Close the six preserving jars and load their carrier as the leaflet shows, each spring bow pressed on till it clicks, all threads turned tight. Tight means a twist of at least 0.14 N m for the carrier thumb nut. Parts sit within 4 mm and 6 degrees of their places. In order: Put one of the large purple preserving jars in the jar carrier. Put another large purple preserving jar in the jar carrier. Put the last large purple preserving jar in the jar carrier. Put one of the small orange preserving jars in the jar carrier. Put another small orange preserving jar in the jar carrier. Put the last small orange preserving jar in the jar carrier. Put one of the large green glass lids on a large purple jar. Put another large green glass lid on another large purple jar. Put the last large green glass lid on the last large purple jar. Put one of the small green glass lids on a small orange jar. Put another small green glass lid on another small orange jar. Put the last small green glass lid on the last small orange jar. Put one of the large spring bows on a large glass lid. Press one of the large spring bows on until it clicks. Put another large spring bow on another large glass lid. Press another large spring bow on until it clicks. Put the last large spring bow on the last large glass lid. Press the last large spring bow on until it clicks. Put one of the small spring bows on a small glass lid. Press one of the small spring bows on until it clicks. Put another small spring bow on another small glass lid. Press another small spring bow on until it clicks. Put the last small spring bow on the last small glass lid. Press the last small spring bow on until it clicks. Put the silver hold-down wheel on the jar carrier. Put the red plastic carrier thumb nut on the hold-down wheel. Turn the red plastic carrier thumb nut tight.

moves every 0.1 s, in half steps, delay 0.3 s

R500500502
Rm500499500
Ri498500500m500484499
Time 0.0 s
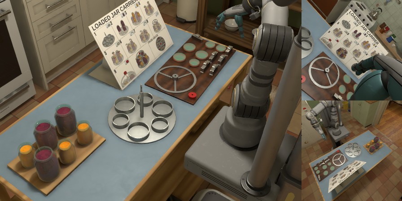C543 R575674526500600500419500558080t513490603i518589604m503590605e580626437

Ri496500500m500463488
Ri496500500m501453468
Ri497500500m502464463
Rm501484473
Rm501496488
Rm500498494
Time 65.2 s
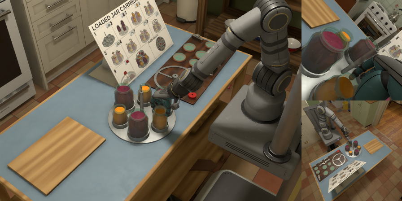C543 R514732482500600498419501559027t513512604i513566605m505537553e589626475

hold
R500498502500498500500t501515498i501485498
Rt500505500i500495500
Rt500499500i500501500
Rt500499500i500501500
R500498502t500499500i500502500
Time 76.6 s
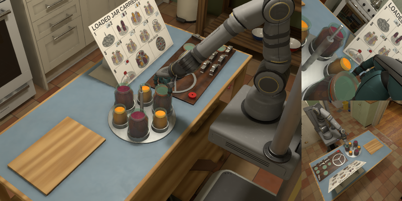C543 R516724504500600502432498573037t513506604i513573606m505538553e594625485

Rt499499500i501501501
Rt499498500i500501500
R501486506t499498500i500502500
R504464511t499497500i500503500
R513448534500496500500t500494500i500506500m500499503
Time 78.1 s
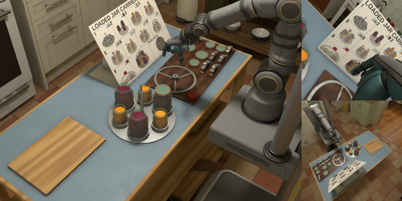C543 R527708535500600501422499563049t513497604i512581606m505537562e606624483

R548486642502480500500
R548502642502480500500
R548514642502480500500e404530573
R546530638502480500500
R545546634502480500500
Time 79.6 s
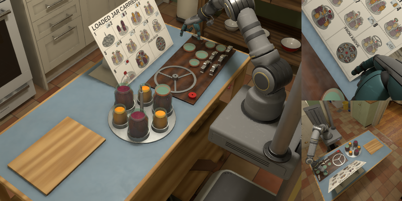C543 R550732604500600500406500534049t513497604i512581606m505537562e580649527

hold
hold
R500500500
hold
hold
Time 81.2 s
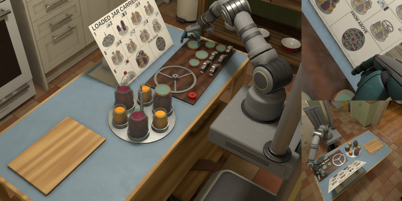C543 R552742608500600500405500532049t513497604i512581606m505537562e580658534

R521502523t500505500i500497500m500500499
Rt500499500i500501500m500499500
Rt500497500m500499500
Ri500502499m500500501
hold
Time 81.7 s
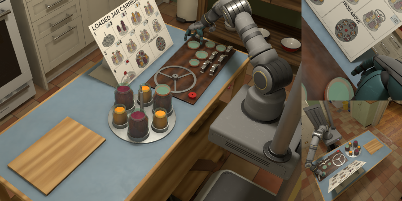C543 R557743613500600500408500540044t513502605i512579606m505537562e582660536

hold
R500512498
R500522498500500498500
R500532498
R500530500
hold
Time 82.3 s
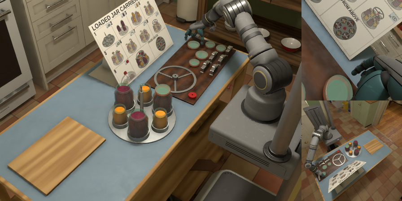C543 R557743614500600500409500541047t513499605i513580605m505537563e582661536

R502510500
hold
hold
R500500500
hold
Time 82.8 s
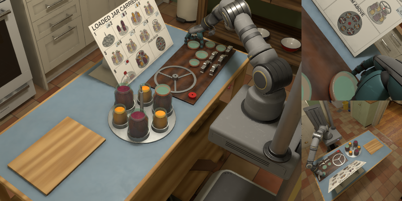C543 R557748614501600500409501541047t513499605i513580605m505537563e582663537

Rt500504500i500494500
hold
Ri500494500
Rt500503500i500494500
Rt500503499i500494500
Rt500499500i500499500
Rt500503500i501496500m500500499
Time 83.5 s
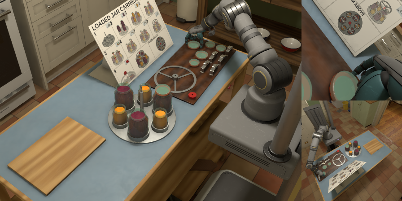C543 R557748614501600500409501541040t513502605i513575605m505537563e582663538

Rt500508501i501492500m500500497
Rt501512500i501489500
Rt500511500m500500497
R500490500t500512500i500489500m500500497
R498474500
R495448491m500500497
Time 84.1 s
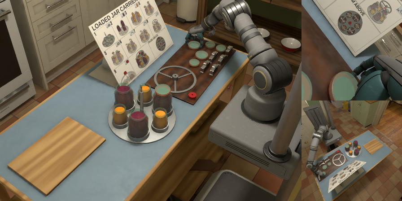C543 R557748614501600500409501541038t513503605i513571605m505537560e582663538

R490418474t501511500i501488499
R487396454
R486380433m500500498e493404424
R488380415e499398407
R491390396e509396394
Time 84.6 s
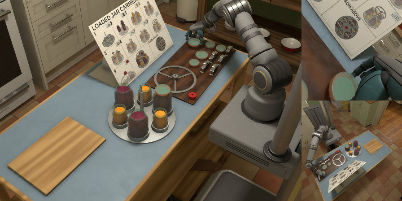C543 R557742613501600500409501541037t513504605i512571606m505537556e581659535

R489408379i501489499m500501498e523400386
R485432364
R481454356
R474474349
R468488348
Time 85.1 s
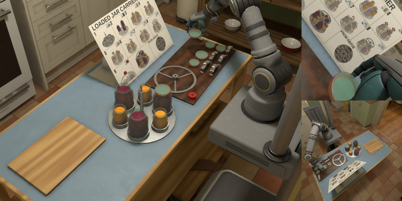C543 R554720597501600501409500541038t513503605i513571605m505537554e582639518

R459496349
R449500353
R438500359
R422500369
R406500381500500500500
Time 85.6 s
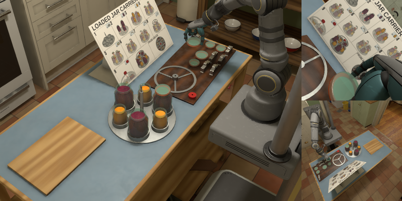C543 R549714568501600501409500541038t513503605i513571605m505538553e594626496

R390500395
R376498407
R368498418
R361498427
R358498433
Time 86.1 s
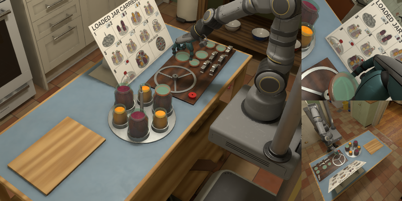C543 R534715542501600501409501541038t513503605i513571605m505538553e604624487

R356498436
R358498435
R361500431
R368502424
R379508418
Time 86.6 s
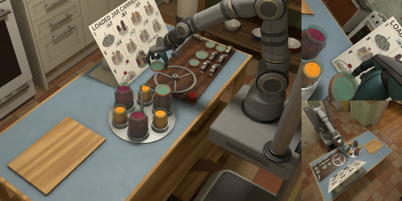C543 R508714528501600501409501541038t513503605i513571605m505538553e591626488

R404518425
R435536444
R466538469
R486530488
R496514497
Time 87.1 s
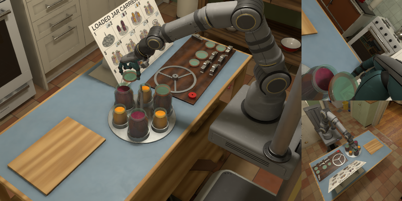C543 R483716513501600501409501541038t513503605i513571605m505538553e573632483

hold
hold
hold
hold
hold
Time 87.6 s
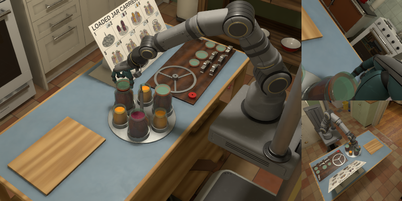C543 R478721509501600501409501541038t513503605i513571605m505538553e568635481

R502498502
hold
R501498504
hold
R502498502
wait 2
R499502504
R497506506498500502500
R497514506
R499518504
R502516502
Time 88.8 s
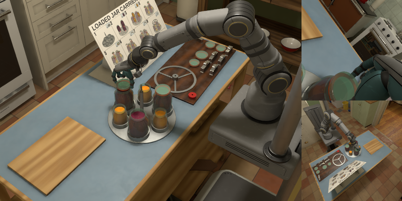C543 R478721509501600501409500541038t513503605i513571605m505538553e569635481

hold
hold
hold
Rt500509500i500492500
R502498502500498500500t500503500i500497500
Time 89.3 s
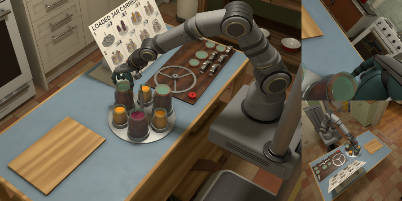C543 R478724509500600500409500541038t513503605i513571605m505538553e567636482

Rt500499500i500501500
R502494502500500500500t500499500i500501500
R507476507500504500500t500498500i500502500
R516456514500506500500t500498500i500502500
R545456539500512500500t500494500i500507500m500500501
R576472562500516500500t500496500i500508500m500499505
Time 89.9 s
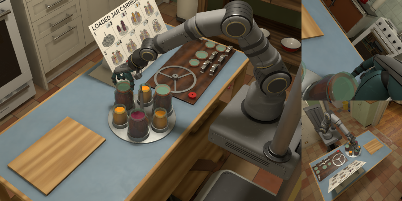C543 R478724509500600500409500541041t513502605i513573605m505538553e567636482

R604494580500520500500t500499500i500506500m500500505
R617508586500520500500m500500505
R623516585500518500500m500500505
R625520585500516500500
R625524583500514500500t499499500
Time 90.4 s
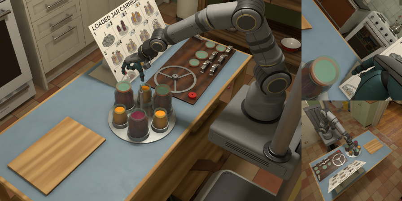C543 R490718519500600500413500549049t513497605i512581605m505537557e575631483

R625524583500514498500m500500501
R623522587500516498500m500500501
R622518589500520498500
R618512594500526500500
R615506600500530500500
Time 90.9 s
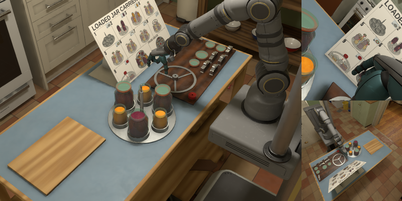C543 R514722535499600500418500558049t513497605i512581605m505537562e587627488

R610500607500536500500
R607496613498542500500
R600490616500546500500
R594488617500550498500
R586494616500550498500
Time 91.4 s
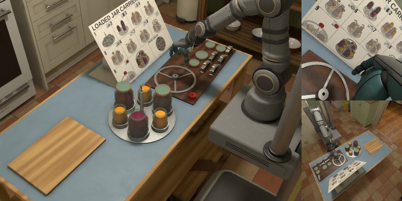C543 R536724553499600500430500572049t512497605i512581605m505537562e595625493

R581506613500552498500
R575530610500552500500
R568556605500550500500
R559582592500542498500
R550598576502534498500
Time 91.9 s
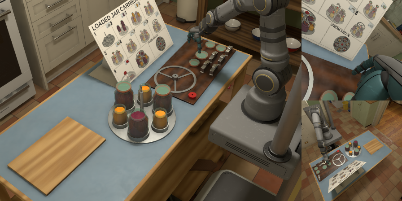C543 R553723576499600499458501591049t512497605i512581605m505537562e594626497

R537594554502524498500
R527580536502516500500
R517550519
R509526509
R502508502500502500500
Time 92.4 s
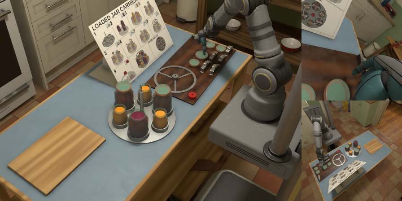C543 R564738591500600499482501598049t512497605i512581605m505537562e584635512

R500502500
hold
hold
R500512500
R498522500
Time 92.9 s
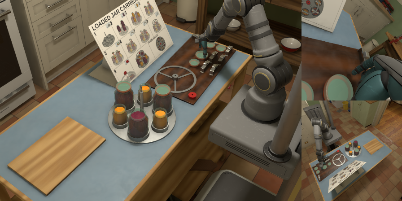C543 R565743593500600500485500599049t512497605i512581605m505537562e583638516

R498528502
R498526502502500500500
R498518502
R500510500
hold
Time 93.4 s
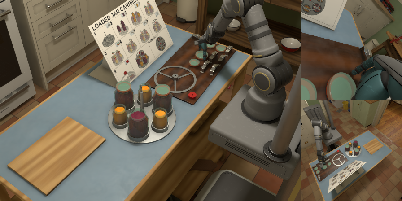C543 R565746593500600500485500599049t512497605i512581605m505537562e582639518

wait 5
R498500500
hold
hold
hold
Rt500502500i500498500
